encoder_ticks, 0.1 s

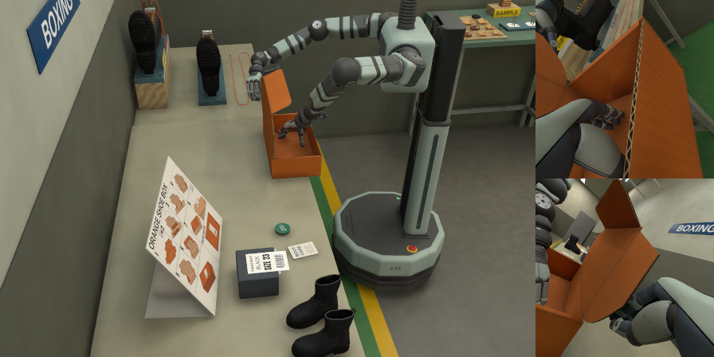R joints 87 14 53 44 -29 -50 -58, 610 24 918, -13 59 -80, 31 79 53, 0, tips 12 36 103, 18 42 106, 3 41 105, -11 42 102. L joints 111 38 29 115 4 18 -71, 467 146 793, 3 -2 -100, -75 66 -3, 81, tips 13 11 103, 17 -89 104, 4 -89 105, -10 -90 102. Torso joints 698. Base. Camera 482 1930 1890, 4 -81 -58, -100 -4 -1
3035,2211,2655,2552,1719,1480,1389,0,12,36,103,18,42,106,3,41,105,-11,42,102,3315,2480,2378,3357,2094,2250,1236,81,13,11,103,17,-89,104,4,-89,105,-10,-90,102,698,0,0,2048

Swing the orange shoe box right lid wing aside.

3031,2258,2646,2653,1661,1548,1361,0,13,37,103,18,40,105,4,40,105,-11,43,102,3304,2467,2376,3339,2108,2235,1247,80,13,10,103,17,-90,104,3,-92,106,-10,-90,102,697,0,0,2048
